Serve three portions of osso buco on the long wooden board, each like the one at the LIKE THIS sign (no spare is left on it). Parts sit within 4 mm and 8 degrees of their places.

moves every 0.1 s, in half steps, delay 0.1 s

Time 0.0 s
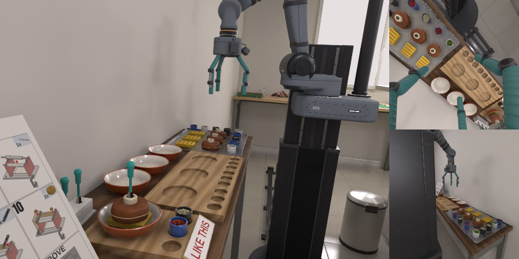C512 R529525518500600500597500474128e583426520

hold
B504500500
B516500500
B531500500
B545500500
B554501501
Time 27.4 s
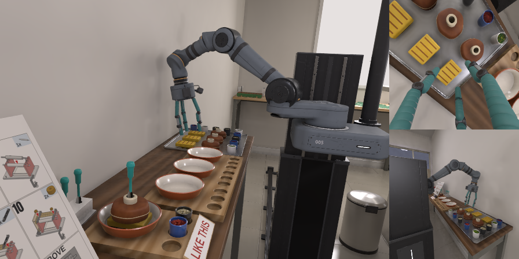C512 R499570555521598494595478477078e530477529

hold
R500530500500500502493
R502558500
R502562500
R500548500
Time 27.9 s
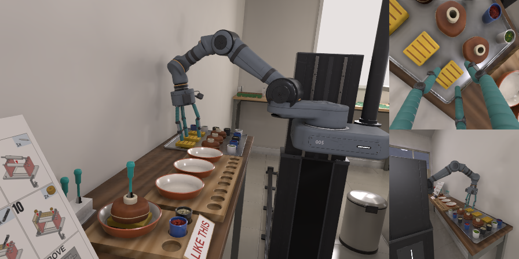C512 R499578554521598495595479477071e529479529

R500528500
R500510500502500500500
hold
R500498500500500500487
hold
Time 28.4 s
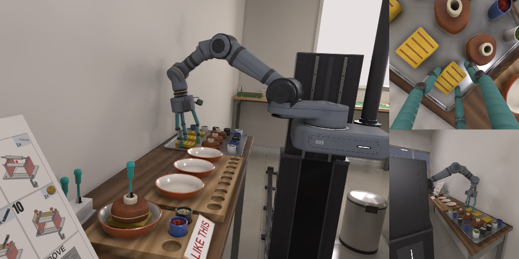C512 R499583554521598495595479477071e528483530

hold
hold
hold
hold
hold
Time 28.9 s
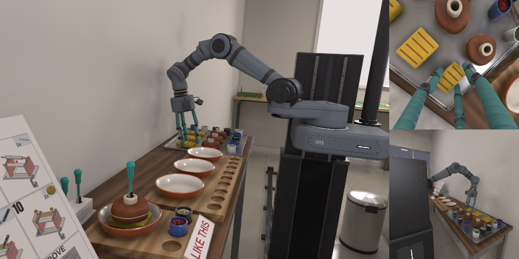C512 R499583554521598495595479477059e528483530

hold
R500474496
R499448486
R499438456
R499444422500500498500
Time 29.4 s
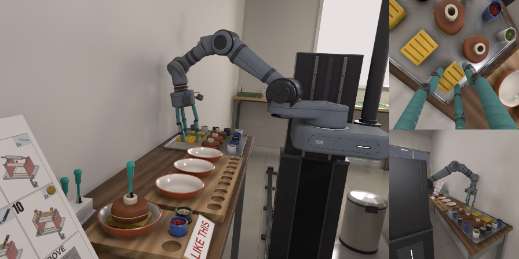C512 R499576552520598495595479477059e529479528

R498462400
R498482392
R500494392498502496500
R500498392
R499498390498500496500
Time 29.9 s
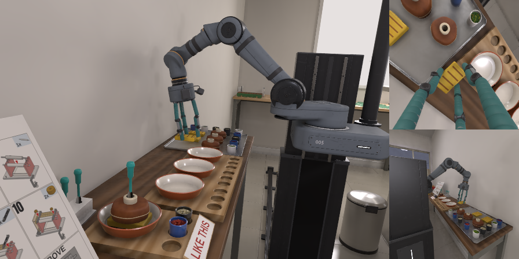C512 R499569525522597495594477476059e532471510

R499498388
R497498388
R497498390498502498500
R500498392498502496500
R498498392
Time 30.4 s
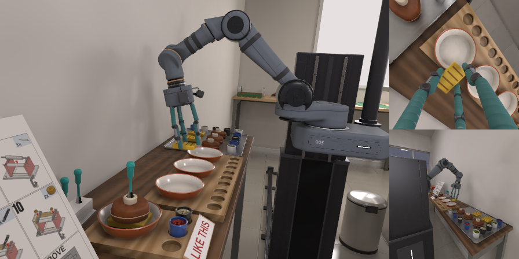C512 R499569494524597494594475476059e532469492

R497498390
R499500390500500498500
R499500390
R497498390498500498500
R498498392498500498500
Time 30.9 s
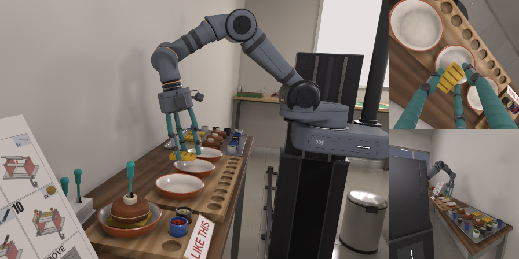C512 R498568464526596494593473476059e532471475

R498498392498500498500
R497498390498502498500
R498500394498502498500
R499506416
R499512442498500500500
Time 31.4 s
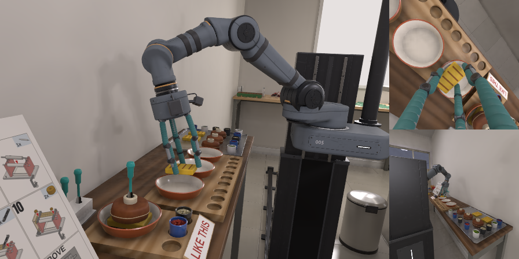C512 R498568435528596493592471475059e530478458

R498508472
hold
hold
R500500502498500500500
hold
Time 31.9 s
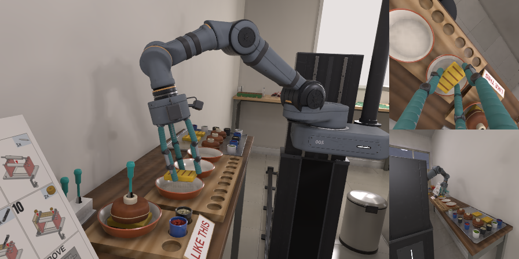C512 R498570429528596493592471475059e530481454

hold
hold
R498520500
R496540500
R498542500
R498532500
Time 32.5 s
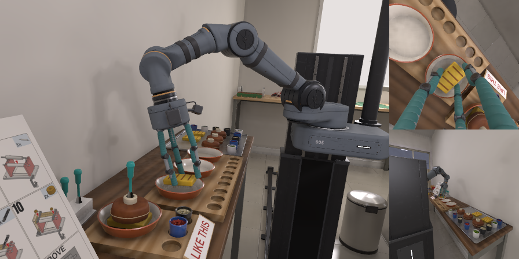C512 R497574429529596492592470476059e529483454

R500516500
R500504502
hold
hold
R500500500500500500510
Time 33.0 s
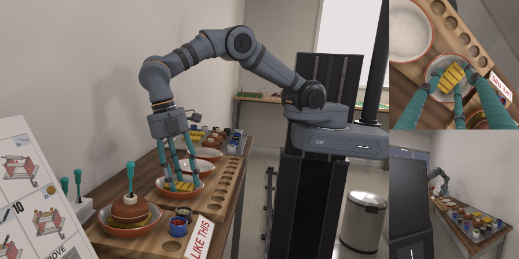C512 R497579430528596492592470476059e528485454

hold
hold
hold
hold
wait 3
R500496500
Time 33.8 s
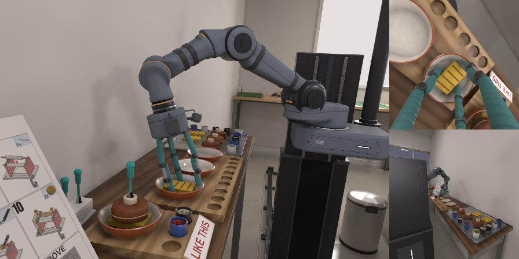C512 R497579430528596492592470476069e528485454

R500478500
R502458506
R508458532500502502500
R514470563502504504523
R519484589502504506500e532452540
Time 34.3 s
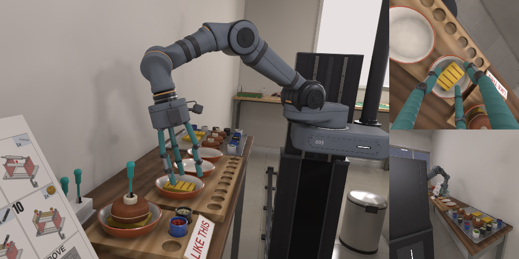C512 R498572432527596492593471475069e530480456

R524494601502504506500
R524500605504504506500
R523500609504504506500
R523500609504504506500
R525500609504504506500
